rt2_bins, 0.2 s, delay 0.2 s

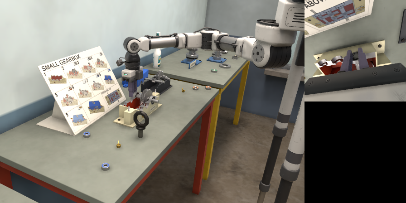R 781 -78 72, -5 2 -100, -19 -98 -1, 17. Base. Camera 360 1086 569, 25 -88 -40, -96 -29 5

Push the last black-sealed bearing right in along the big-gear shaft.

0 128 128 128 128 128 128 217 128 128 128
